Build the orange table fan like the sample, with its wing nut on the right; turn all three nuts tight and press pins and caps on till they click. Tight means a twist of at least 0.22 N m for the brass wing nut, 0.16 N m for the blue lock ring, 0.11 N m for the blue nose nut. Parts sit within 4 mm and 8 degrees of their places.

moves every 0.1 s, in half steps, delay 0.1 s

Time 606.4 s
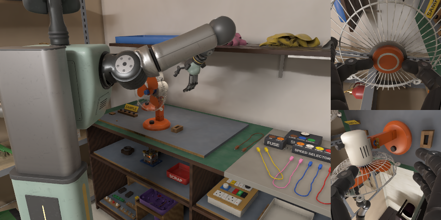C518 R517575596452578539558562448091t500445645i523554647m500554647r477554647e548506490 L382590615536497593501600502041t500533631i523420644m500474629r477421645e286585521

R408510571506496500500
R422508557504496499500e473498568
R444504540
R474500519503500500500
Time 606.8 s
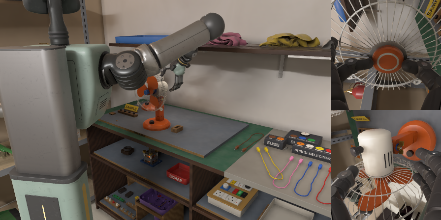C518 R500578610451577540561563452091t500445645i523554647m500554647r477554647e543504504 L382590615536497593501600502041t500533631i523420645m500474630r477421645e286585521

R493498504
hold
hold
hold
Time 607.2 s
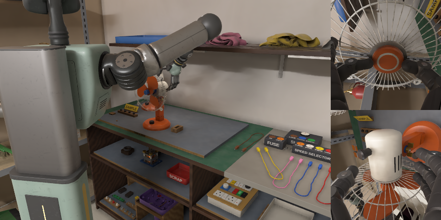C518 R498578611450577541561564453091t500445645i523554647m500554647r477554647e542504505 L382590614536497593501600502041t500533631i523420645m500474630r477421645e286585521

R493508504
R487518509
R478530515499500501500
R475536517499498501500
